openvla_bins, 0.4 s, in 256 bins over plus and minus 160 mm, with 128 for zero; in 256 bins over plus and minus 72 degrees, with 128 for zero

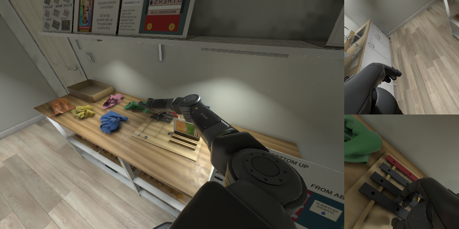R -97 31 904, 0 78 62, 41 -57 71, 28, tips 15 25 124, 24 68 125, 6 69 125, -10 41 66, -22 39 59. L -474 302 64, 0 78 62, 96 18 -22, 96, tips 15 12 123, 21 -106 124, 4 -106 125, -13 -107 122, -28 -104 102. Base. Head -43 39. Camera 620, 0 -78 -62

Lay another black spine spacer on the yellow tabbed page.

126 131 124 128 128 128 75 128 128 128 128 128 128 128 128 128 128 128 128 128 128 128 128 128 128 128 128 128 255 128 128 128 128 128 128 128 128 128 128 128 128 128 128 128 128 128 128 128 128
